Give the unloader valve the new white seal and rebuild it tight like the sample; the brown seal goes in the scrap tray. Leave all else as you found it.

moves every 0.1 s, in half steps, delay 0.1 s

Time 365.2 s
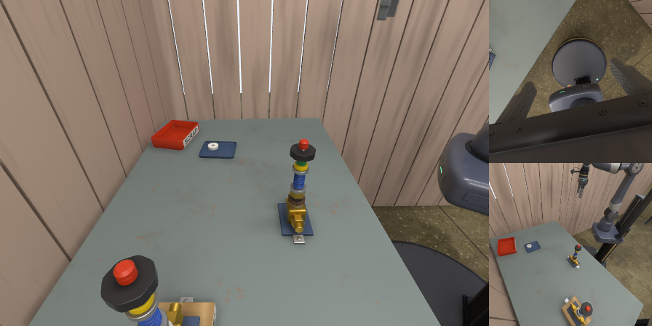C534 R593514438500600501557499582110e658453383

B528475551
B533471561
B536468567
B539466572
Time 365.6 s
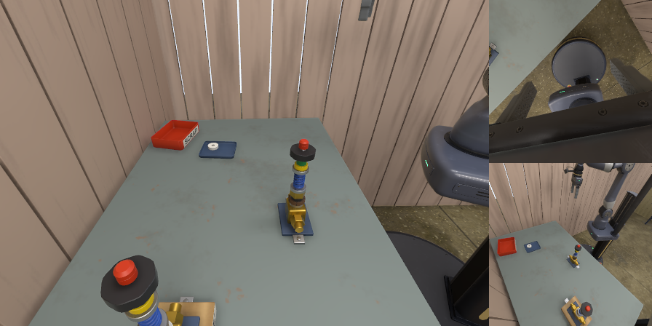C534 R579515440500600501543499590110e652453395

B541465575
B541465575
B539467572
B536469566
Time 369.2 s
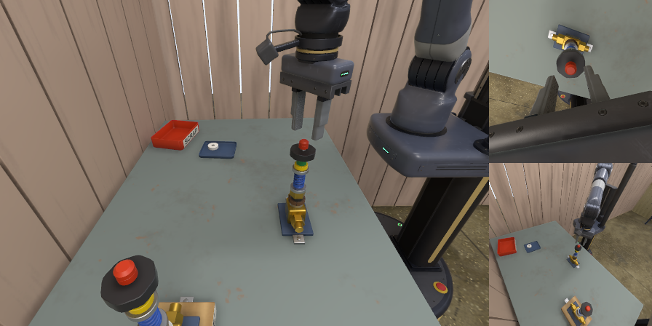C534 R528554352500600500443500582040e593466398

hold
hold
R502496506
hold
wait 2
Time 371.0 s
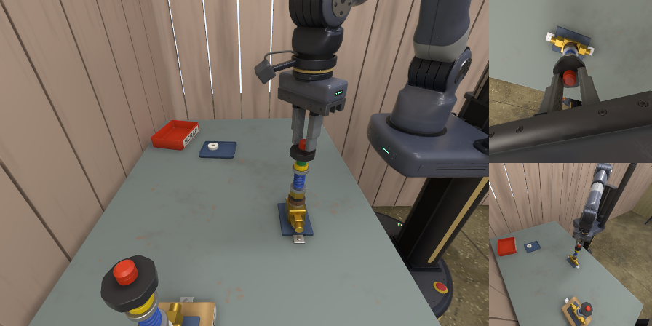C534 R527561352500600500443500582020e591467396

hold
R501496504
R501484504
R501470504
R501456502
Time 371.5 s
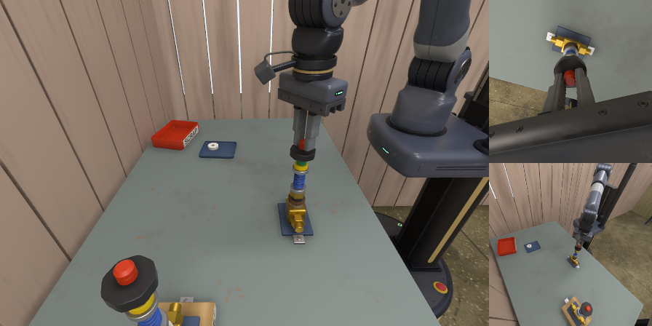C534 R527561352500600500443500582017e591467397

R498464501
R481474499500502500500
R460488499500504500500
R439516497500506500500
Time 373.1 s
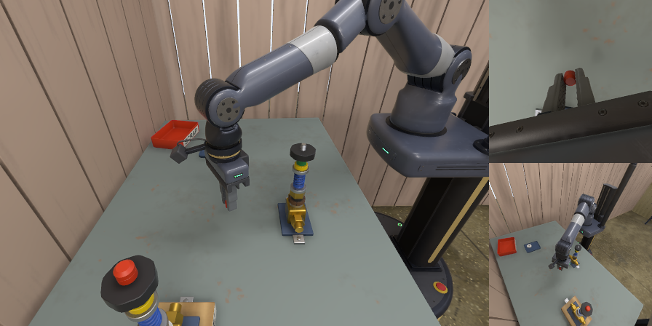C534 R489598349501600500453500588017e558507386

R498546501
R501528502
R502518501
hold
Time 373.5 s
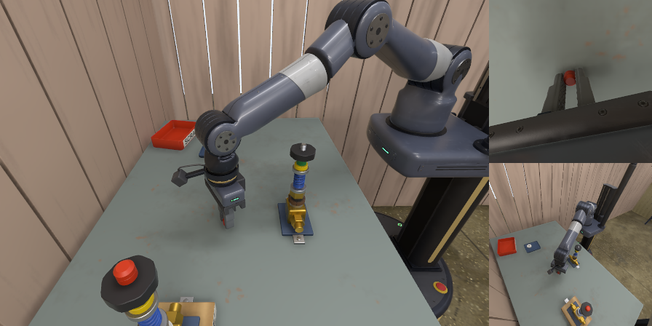C534 R487610349500600500453500588017e555515385

R502504501
hold
hold
R502500501500500500510
R502498501500500500513
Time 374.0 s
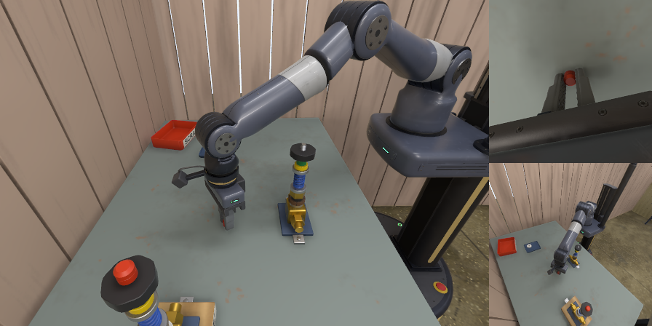C534 R487611349500600500453500588017e555516385

hold
R502492501
R502480501
R502462501500504500500
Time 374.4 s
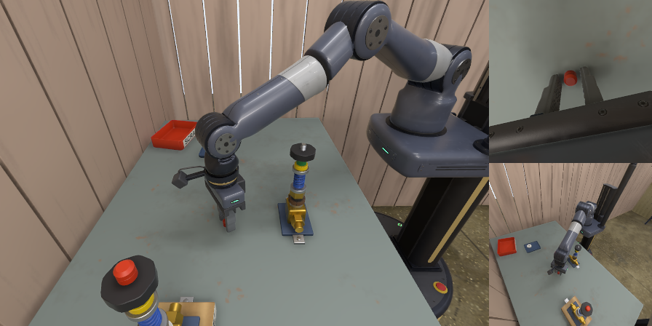C534 R487611349500600500453500588030e555515385

R511436503500518500500
R522416504500534500500
R530402504500552500500
R537396504500566500532
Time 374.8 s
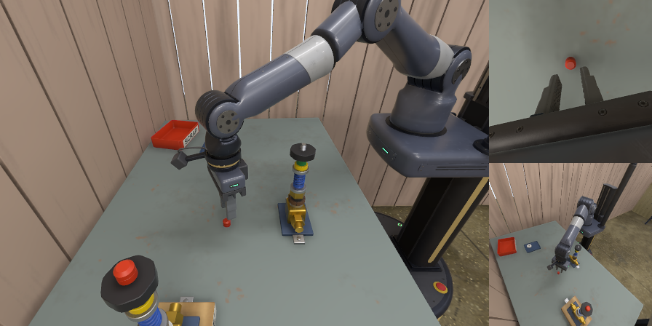C534 R489598349500600500466500594030e558506386

R541394505500576500500
R545396506499584498500
R549402505499592498500
R554406505502598499500
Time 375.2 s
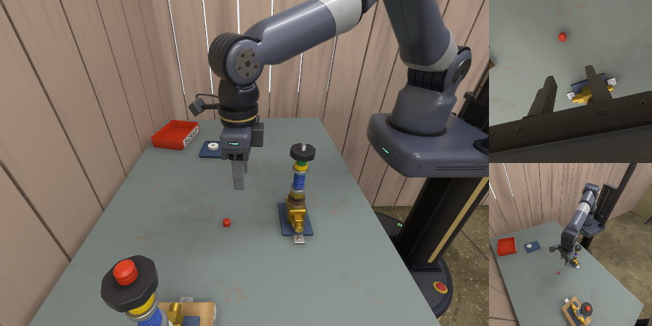C534 R498576350500600500521501598048e568489389

R558414506502604499500
R558426506499606498500
R558444506499606498500
R558458506501608498500
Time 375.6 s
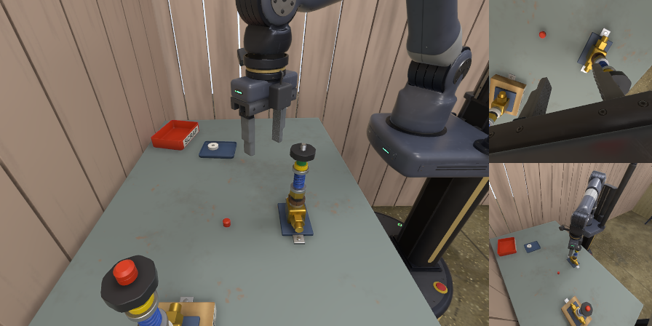C534 R509558351499600500582501557062e579476393

R558476506502606499500
R556492507500604500500
R550514507500592500500
R541534507500574500500
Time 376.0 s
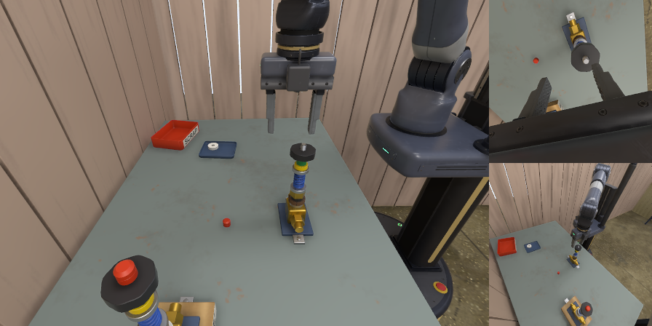C534 R522552352499600500598501481062e589468397

R524542504500544500500
R509542504
R501540502
R501534502
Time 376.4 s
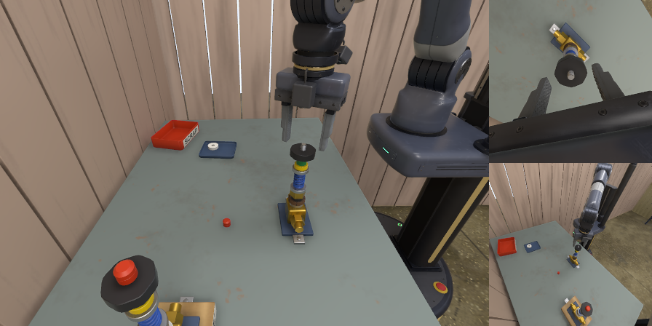C534 R527561352499600500585501448062e591467396

R501520504
hold
R501498502
hold
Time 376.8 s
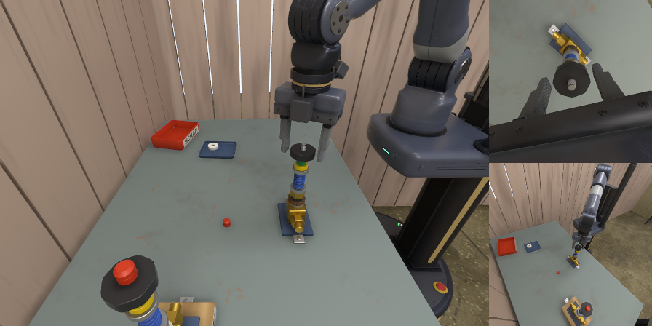C534 R527566353500600500585500448062e589468395

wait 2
R502498499
R502498499499500498460
R502498499499500498460
R501498502500500500460
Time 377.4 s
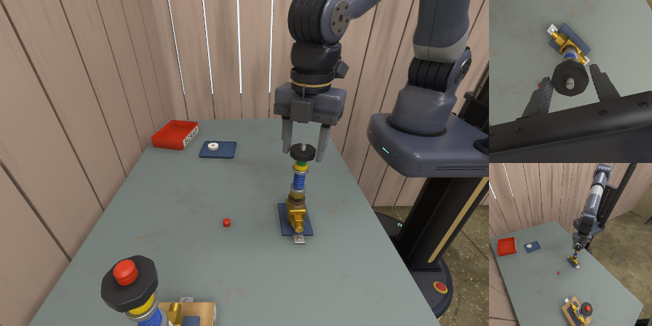C534 R527566352500600500586500448051e589469395

R502498501500500500490
R502498501500496500490
R502498501500482500490
R502498501500466500500
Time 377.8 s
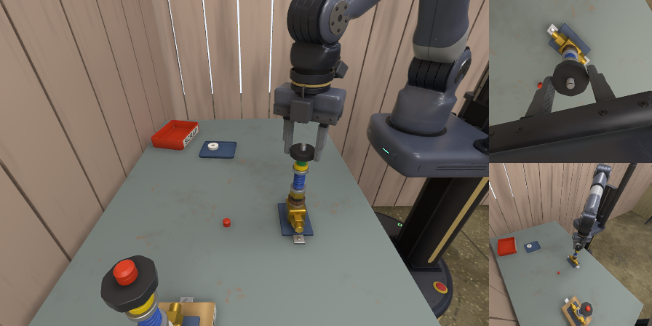C534 R527566352500600500587500450049e589469395

R502498501500448500500
R501498502498432501500
R501498502498412501500
R501498502498398501500
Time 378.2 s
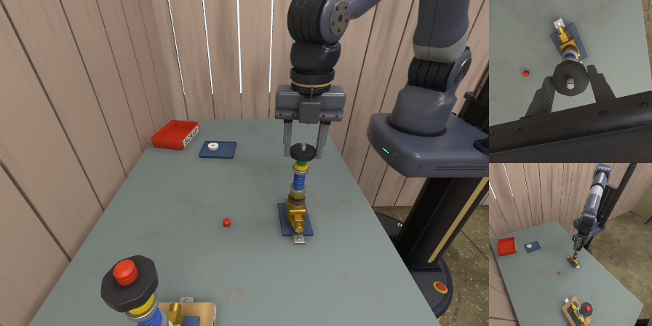C534 R527566352500600500599500483049e589469395

R501498502498390501500
R501498502498388501500
R501498502498388501500
R501498502498386501500
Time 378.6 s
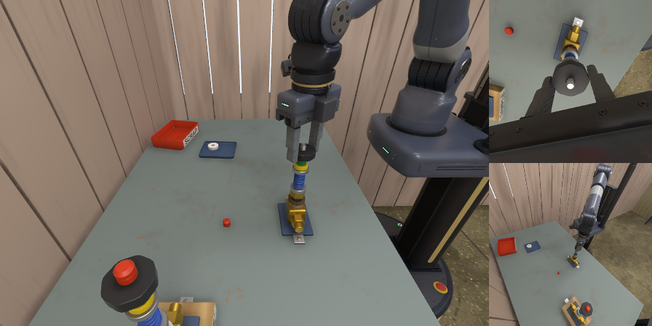C534 R527566352500600501574499567049e589469395

R501498502498388501500
R501498502496388499500
R501498502496388499500
R501498502496390501500
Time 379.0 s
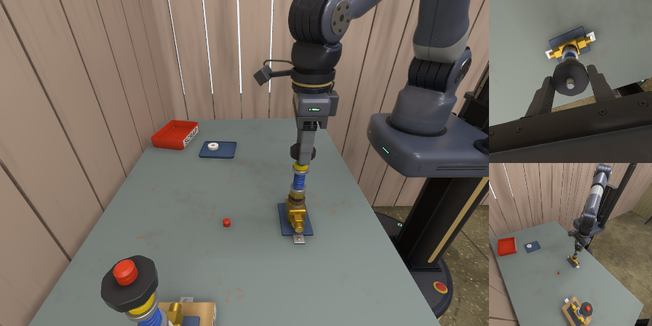C534 R527566352500600501500499600049e589469395

R500498500496388501500
R500498500498388499500
R500498500498388499500
R500498500496388499500
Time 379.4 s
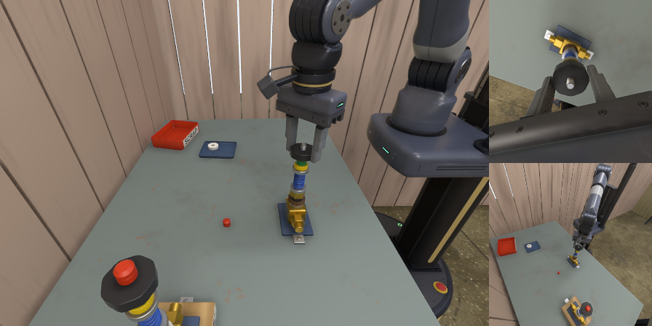C534 R527565352500600501426499567049e589469395

R500498500496388499500
R500498500498388499500
R502498499498388499500
R502498499498388499500
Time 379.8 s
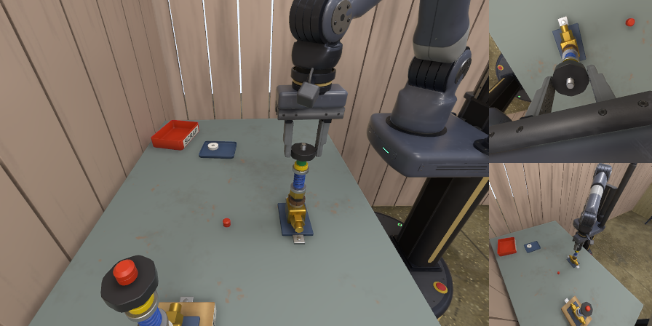C534 R527565352499600501401499489049e589469395

R502498499499388498500
R502498499499390498500
R502498499499388498500
R502498501499386498500
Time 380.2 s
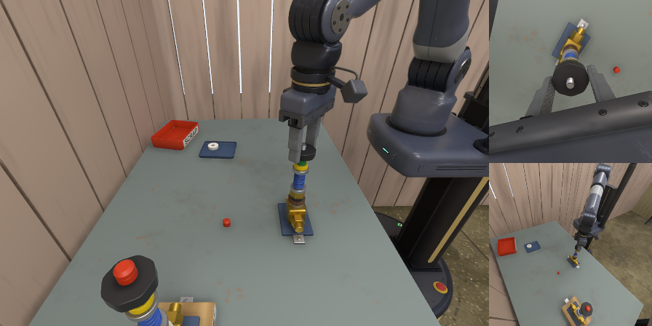C534 R527565352499600500433500426049e589469395

R502498501499388498500
R502498501499398498500
R502498501500434500500
R502498501500476500500
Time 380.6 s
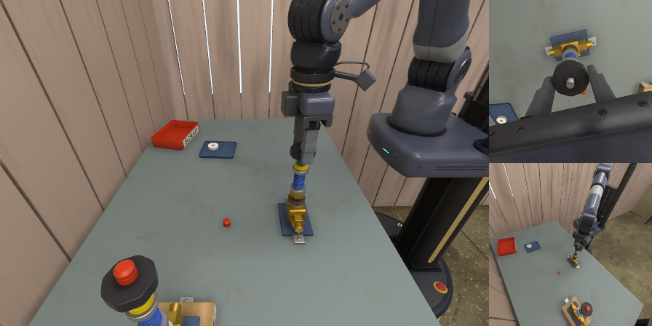C534 R527565352500600500508500400049e589469395

hold
hold
R502498501500502500513
R502498501500510500500
R502498501500548500500
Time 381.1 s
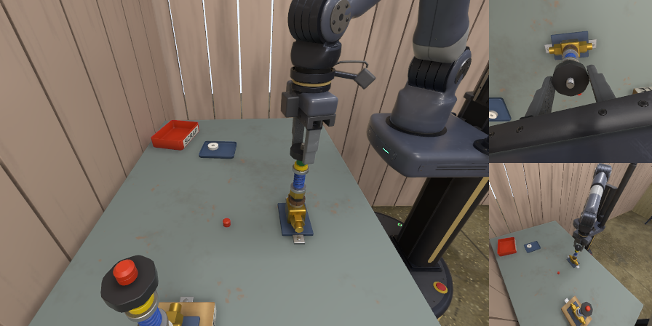C534 R527565352500600500517500402049e589469395

R502498501500590500500
R502498501500608500500
R502498501500612500500
R501498502499612498500
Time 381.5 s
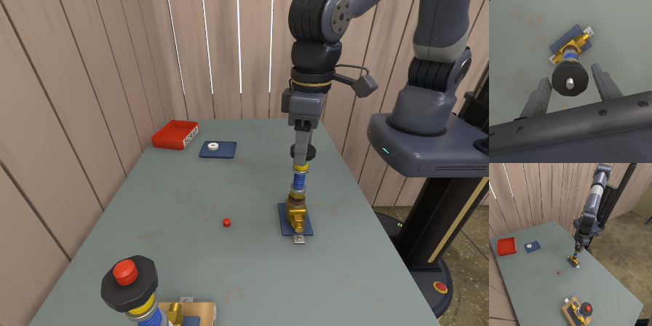C534 R527565352500600500454500411062e589469395

R501498502499612498500
R501500504502612499500
R503500503502610499500
R502498501500612500500
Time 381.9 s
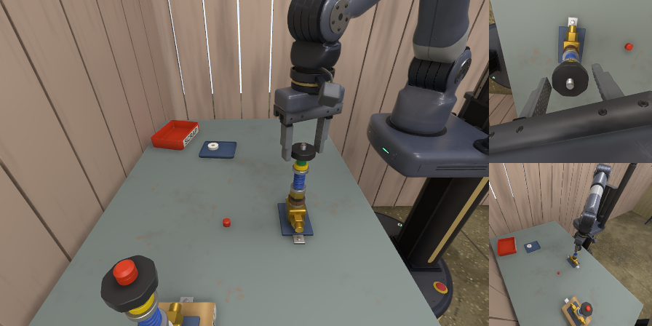C534 R527565352500600500403500474062e589469395

R501498502500612500500
R501498504500612500500
R501498504500610500500
R501498502500612500500
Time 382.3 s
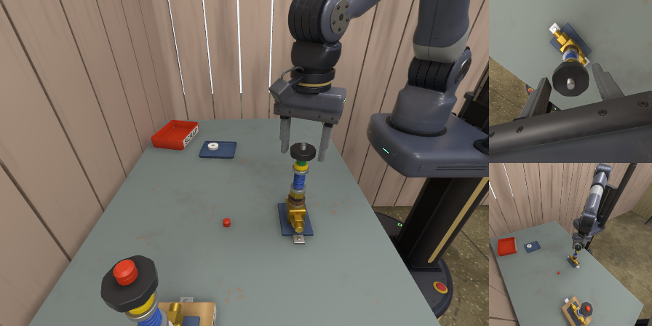C534 R527565352500600500416500554062e589469395

R501498502502612499500
R502498501499610498500
R502498501500610500500
R501498504500612500500
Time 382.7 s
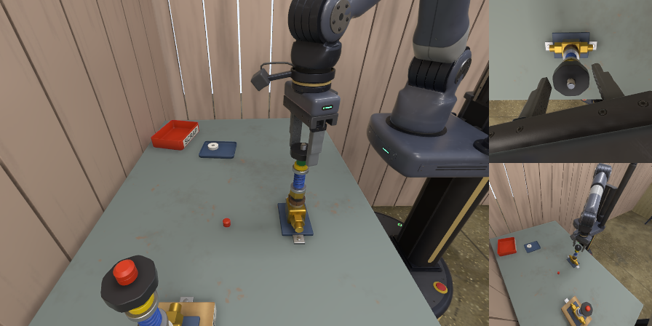C534 R527565352500600500484500599062e589469395

R501500502500612500500
R501500502500612500500
R502498501500610500492
R502498501500612500500
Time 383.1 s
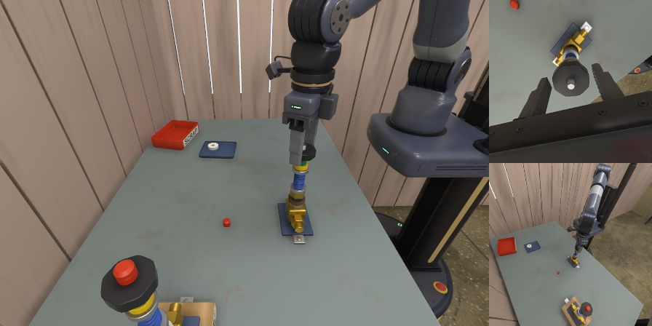C534 R527565352500600500563500578062e589469395

R502498501500604500500
R501498502500564500500
R501498504500522500500
hold
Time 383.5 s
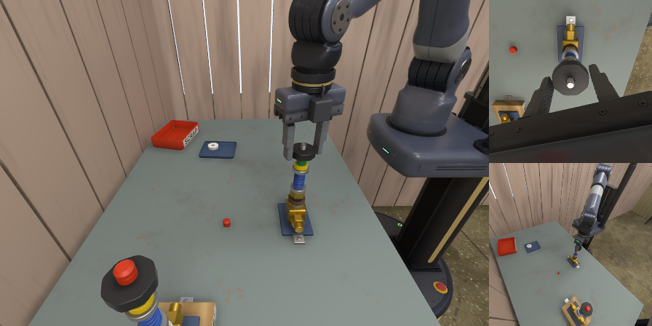C534 R527565352500600500596500529054e589469395

R501498504500500500460
R501498502500500500460
R502498501500500500460
R501498502500500500490
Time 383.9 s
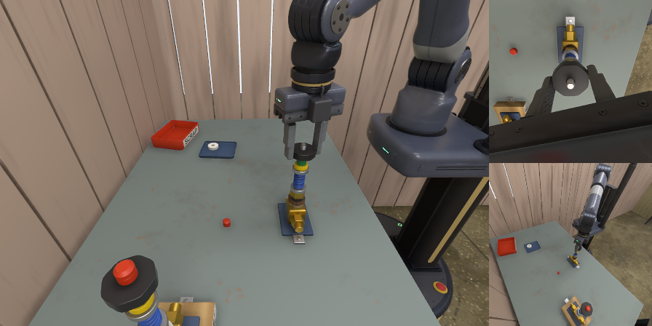C534 R527565352500600500596500529048e589469395

R501498502500492500490
R501498502500452500490
R501498502498412501500
R501498502498394501500
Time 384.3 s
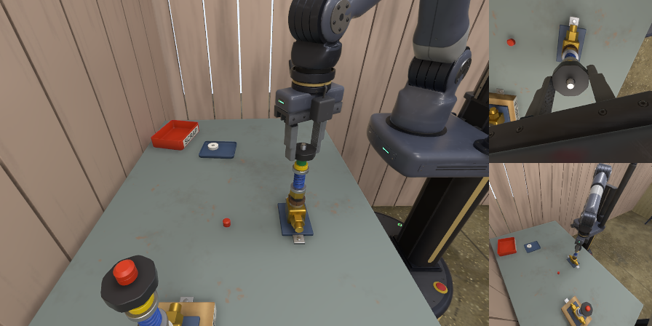C534 R527565352500600500586500551048e589469395

R501498502498388501500
R501498502498388501500
R501498502498388501500
R501498502498388501500
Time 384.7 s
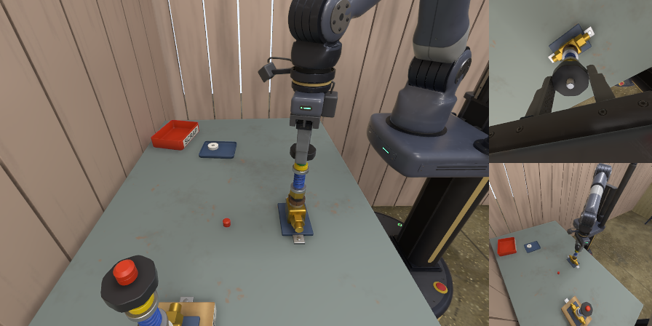C534 R527565352500600501521499598048e589469395

R502498501498388501500
R502498501498390501500
R502498501498388499500
R501498502498388499500
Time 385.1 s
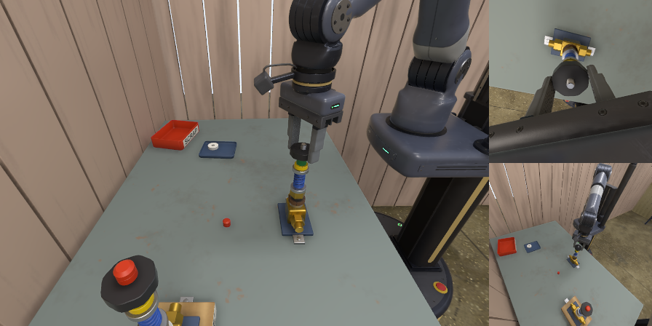C534 R527565352500600501441499581048e589469395

R501498502498388499500
R502498501498388499500
R502498501498388499500
R502498501498388499500
